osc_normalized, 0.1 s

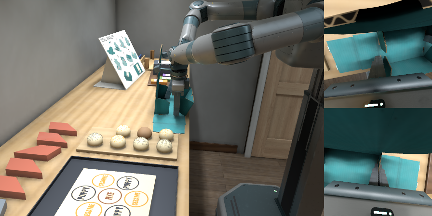R 610 -101 18, 27 0 -96, 0 -100 0, 2. L 563 121 27, -2 -19 -98, 2 -98 19, 0. Base. Camera 582 1232 489, 4 -93 -37, -100 -6 5

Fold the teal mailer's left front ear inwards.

[0.000, 0.000, 0.000, 0.000, 0.000, 0.000, 1.00, -0.117, 0.013, 0.031, 0.040, -0.091, 0.018, 0.99, 0.000, 0.000, 0.000]
